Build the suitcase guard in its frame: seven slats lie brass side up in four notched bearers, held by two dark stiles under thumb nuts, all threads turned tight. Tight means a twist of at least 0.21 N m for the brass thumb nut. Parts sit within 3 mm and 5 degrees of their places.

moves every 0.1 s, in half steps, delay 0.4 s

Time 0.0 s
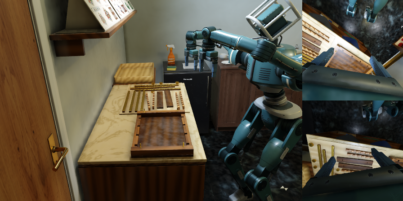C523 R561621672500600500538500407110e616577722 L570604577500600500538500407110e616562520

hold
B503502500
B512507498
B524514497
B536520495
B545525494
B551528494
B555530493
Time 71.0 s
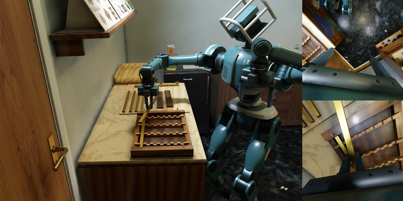C523 R488649572501600499597499475015e510601640 L597604479500600500563500422110e667574472

R497532478498494501500
R496526498
R498512501
hold
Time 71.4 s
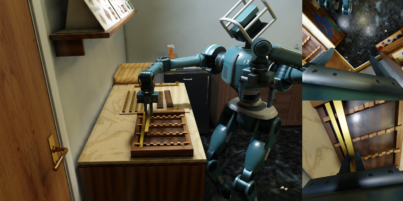C523 R488649547501600500600499496015e512601617 L597604479500600500563500422110e667574471

hold
hold
R499522503503502501500
R499542506506502501500
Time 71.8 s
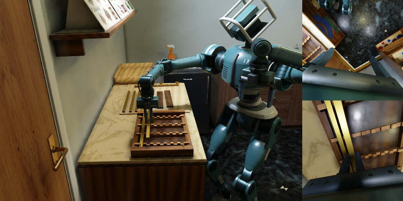C523 R487654544501600499600499499015e512602614 L597604479500600500563500422110e667574471

R501544504506500501500
R501530502
R501516497
R499508496
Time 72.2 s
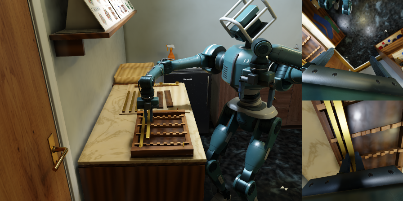C523 R487656544500600500600500498015e513603614 L597604479500600500563500422110e667574471

R499508496
R500512500497500499500
R500516500
R500518500496500501500
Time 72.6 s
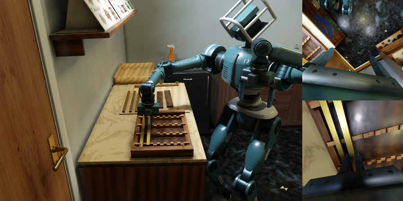C523 R487663544500600502600500498015e513606613 L597604479500600500563500422110e667574471

R500512500497500499500
hold
hold
R501502502500500500510
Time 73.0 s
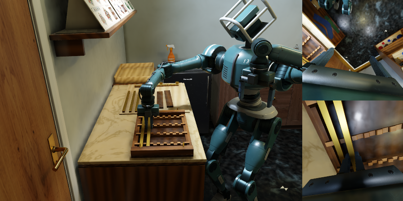C523 R487666544500600501600500498015e513608613 L597604479500600500563500422110e667574471

R501502502500500500508
hold
hold
R500494500
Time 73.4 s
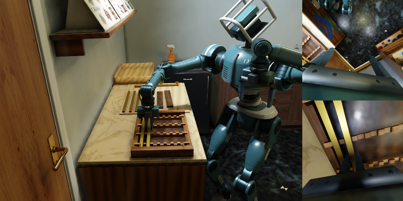C523 R487667544500600499600500498015e513609614 L597604479500600500563500422110e667574471

R499468498
R499440503500502500519
R500422522500506500500e489456524
R499420546500510500500e486456548
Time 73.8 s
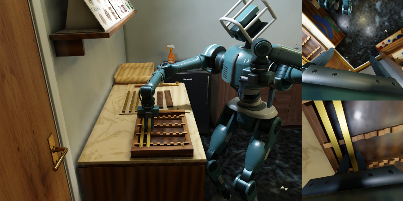C523 R487667544500600499600500498023e513609615 L597604479500600500563500422110e667574471

R499444575500518500500
R499476598502524499500
R499494608502526499500
R498500611499526498500
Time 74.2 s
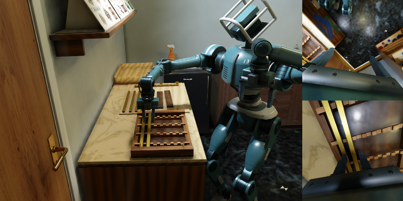C523 R487654547500600499600500495041e512603617 L597604478500600500563500422110e667574471

R498502611499526498500
R498502611502526499500
R500502610502528499500
R500500610500528500500
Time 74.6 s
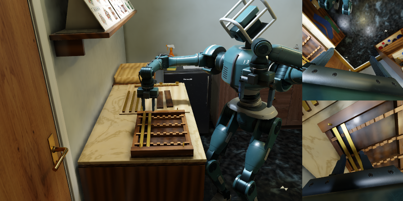C523 R487649568500600499598500478042e510600636 L597604479500600500563500422110e667574472

R500500610500526500500
R500500610501526497500e543486589
R498500611501526497500
R498500611502526499500
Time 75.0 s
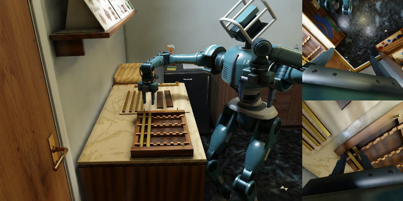C523 R487649591500600499591500459042e514601659 L597604479500600500563500422110e667574472

R500502610502526499500
R500500610500528500500
R500500610500526500500
R498500611500526500500
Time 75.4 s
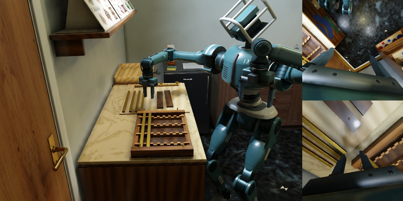C523 R487649615500600498581499442042e523599678 L597604479500600500563500422110e667574471

R498500611502526499500
R498500611502528499500
R500500610500528500500
R500500610500526500500e557496532
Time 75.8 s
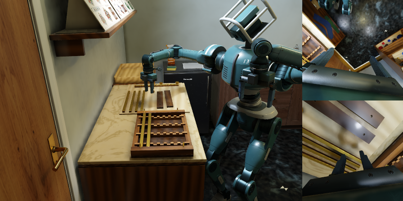C523 R488649636500600498570499429042e537598693 L597604479500600500563500422110e667574471

R500502610502526499500e547502524
R498500611503526501500
R500500610501526502500
R501500612500526500500
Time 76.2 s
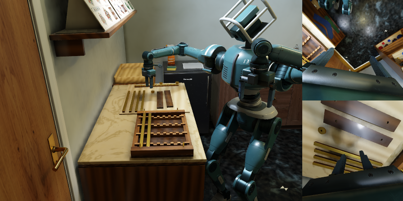C523 R488649662500600498552498415042e550595702 L597604479500600500563500422110e667574471

R501500612500526500500
R500500610502528499500
R500500610502528499500
R500500610500526500500
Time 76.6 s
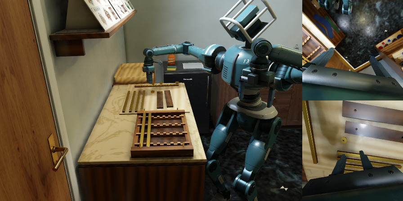C523 R488649686499600498535499406042e559595706 L597604479500600500563500422110e667574471

R499500608501526502500e492508498
R499504601503524501500
R499516568502516499500
R498526534502508499500
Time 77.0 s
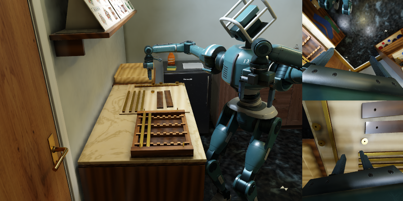C523 R488649710500600498515498401042e562594708 L597604479500600500563500422110e667574471

R498522511
R499512503501502502500
hold
hold
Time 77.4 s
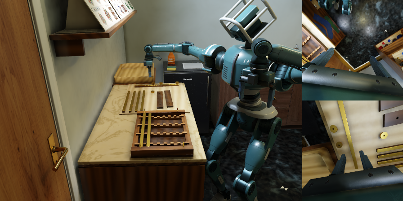C523 R488652728500600498500498400042e560595707 L597604479500600500563500422110e667574471

hold
R521522499500500500484
R545544499
R559562500
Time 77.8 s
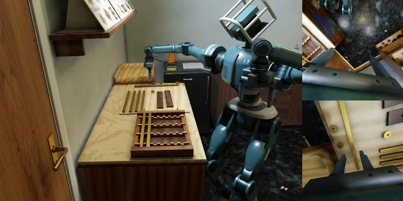C523 R488654729499600498499498400042e559596707 L597604479500600500563500422110e667574471

R556568497
R535564499
R512550500
R500528500
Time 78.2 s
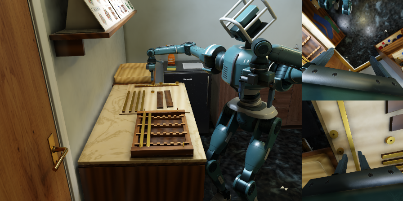C523 R494660728499600499499499400028e564596708 L597604479500600500563500422110e667574471

hold
hold
R500498500500500500474
R500500500
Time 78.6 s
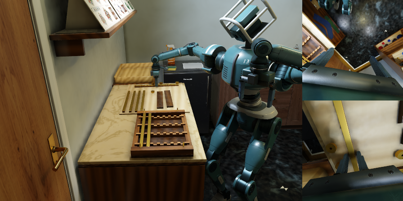C523 R500673728499600498499498400026e570598710 L597604479500600500563500422110e667574471

hold
hold
hold
hold
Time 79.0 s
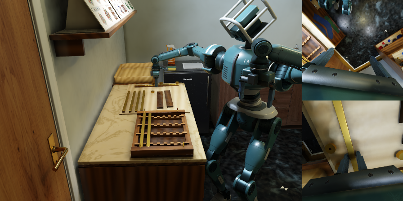C523 R500673728499600498499498400019e570598710 L597604479500600500563500422110e667574471

R500470500
R500438500
R501414494500498500500e517486504
R500406486500496500500
R498420456500490500500
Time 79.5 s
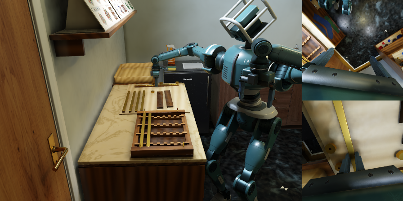C523 R500673728499600498499498400015e570598710 L597604479500600500563500422110e667574471

R499444425500482500500
R496472402500476500500
R498490394499474498500
R498500391499474498500
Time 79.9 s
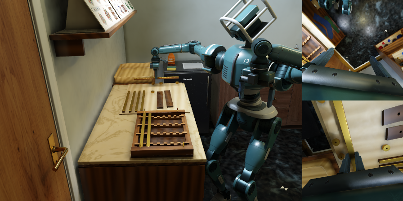C523 R500654726499600498501498400015e573595710 L597604479500600500563500422110e667574471

R497500390498474501500
R497500390498474501500
R497500390499474498500e467506493
R497500392499474498500e457510490
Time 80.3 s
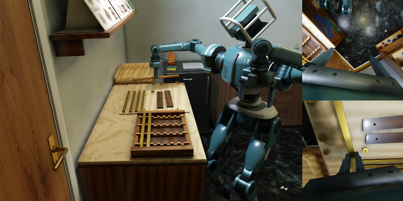C523 R499649705499600499519499402015e574592711 L597604479500600500563500422110e667574471

R498500391500474500500e454510487
R498500391498474501500
R498498391498472501500
R498500391499472498500
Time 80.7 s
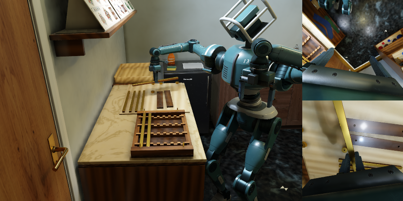C523 R499649682500600499537499407015e570592710 L597604479500600500563500422110e667574471

R498500391499474498500
R498500391500474500500
R498500391500474500500
R498500391498474501500
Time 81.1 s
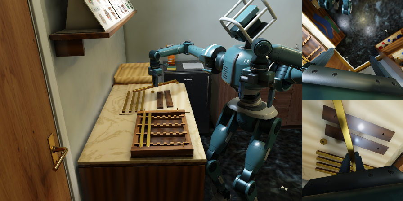C523 R498649659499600499555500417015e559594706 L597604479500600500563500422110e667574471

R498500391498474501500
R498498391500474500500
R498498391500474500500
R498500391500474500500e434506421
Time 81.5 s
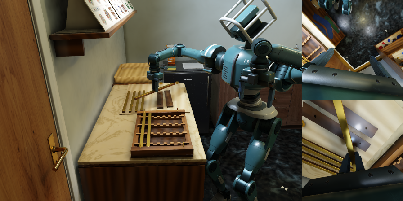C523 R498649635500600499570500429015e543596698 L597604479500600500563500422110e667574471

R498500391498474501500e444506417
R497498392498474501500e448506410
R500500393500474500500
R500500393500474500500
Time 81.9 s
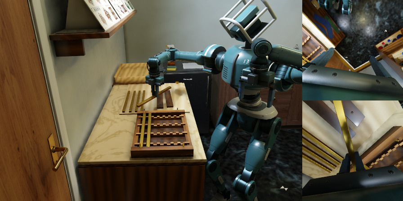C523 R497649612500600500583500444015e527600683 L597604479500600500563500422110e667574471

R500500393498474501500
R498498391498474501500
R497498392498474501500
R498498394500474500500
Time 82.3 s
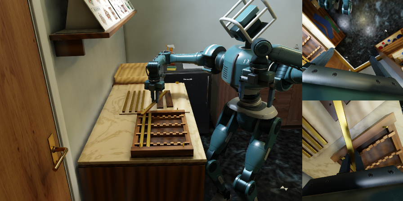C523 R497649589500600500592500461015e516601663 L597604479500600500563500422110e667574471

R498500394500474500500
R500504397498474501500
R499510407498476501500e513496413
R496522443498486501500e510502446
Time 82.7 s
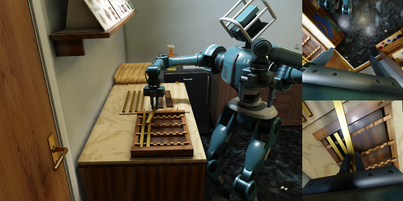C523 R496648566500600500598499480015e510603641 L597604479500600500563500422110e667574471

R497532478e504508481
R497526499e500510500
R498510501500500500500
hold
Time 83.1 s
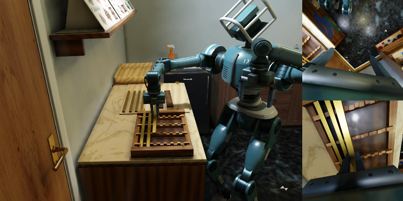C523 R496650545501600500600499498015e511602619 L597604479500600500563500422110e667574471

hold
hold
R501524504503500501500
R501544504506500501500
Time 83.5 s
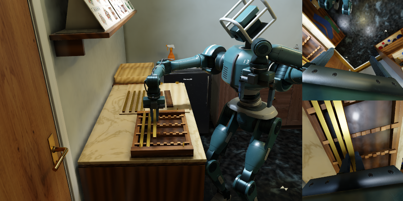C523 R496654544501600499600499498015e512604617 L597604479500600500563500422110e667574472

R502544503
R500528500
R501516497
R498510494
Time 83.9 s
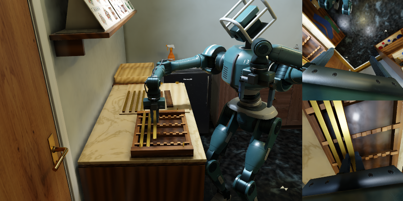C523 R496658544500600501600500498015e512605617 L597604479500600500563500422110e667574472

R499508496
R500512500
R501516502496500501500
R501518502
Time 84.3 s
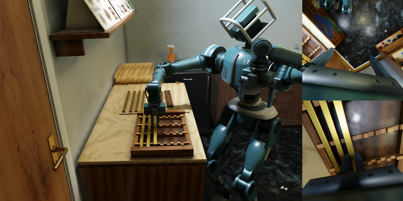C523 R496663544500600502600500498015e513608616 L597604479500600500563500422110e667574472

R500510500
R500504500
hold
hold
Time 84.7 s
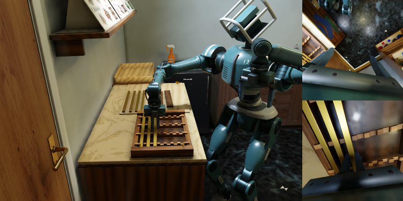C523 R496666544500600500600500498015e513609616 L597604479500600500563500422110e667574472

R501502502500500500510
R501502502500500500508
R500502500
hold
R500486500
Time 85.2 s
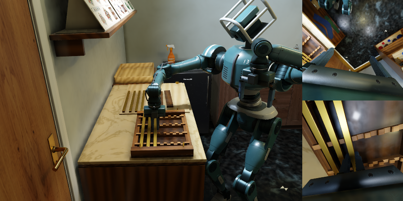C523 R496667544500600499600500498015e513610617 L597604479500600500563500422110e667574472

R500460500
R494438513500500500507
R486432538
R478448565
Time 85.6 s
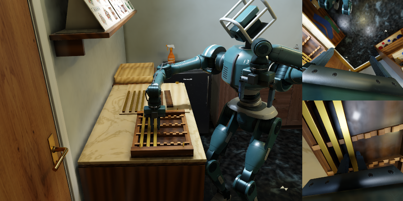C523 R496667544500600499600500498023e513610617 L597604479500600500563500422110e667574472

R471476583e490484580
R467496596e493490585
R466500598
R468500597
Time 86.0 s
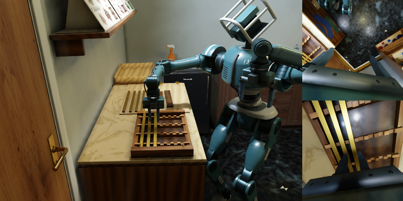C523 R494655549500600499600500498030e511606620 L597604479500600500563500422110e667574472

R467500596
R465502597
R466500598
R468500597
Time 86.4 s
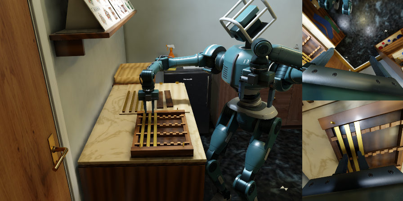C523 R487653569500600499600500498030e510603638 L597604479500600500563500422110e667574471

R468500597
R465500597
R465500597e525490557
R468500597e525484553
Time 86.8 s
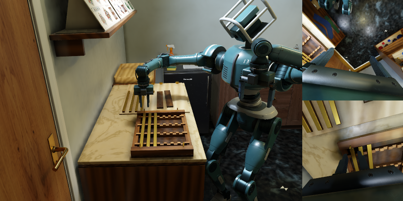C523 R480653590500600499600500498030e513603655 L597604479500600500563500422110e667574471

R468500597e526490547
R467504593
R471512583
R478520562
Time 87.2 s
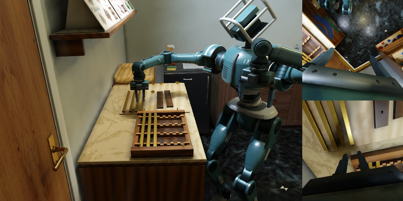C523 R473653611500600499600500498030e518602669 L597604479500600500563500422110e667574471

R489530531
R497530507
R499518498
R502506499
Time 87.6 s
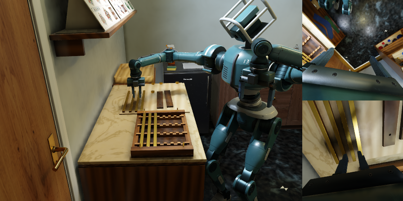C523 R467655630500600499600500498030e523601678 L597604479500600500563500422110e667574471

hold
R500500500
hold
hold
